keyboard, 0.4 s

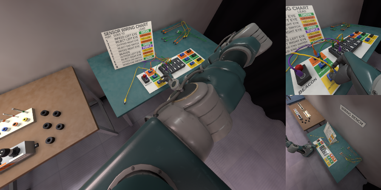R 148 662 466, -57 78 28, 45 1 89, 2, tips 13 35 124, 17 57 126, 6 45 63, -11 43 55, -22 42 51. Base. Head -44 64. Camera 718, 0 90 44, 100 0 0

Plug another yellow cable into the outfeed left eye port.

> a1 f2 x2 thumb 0 -3 2 index 0 4 3
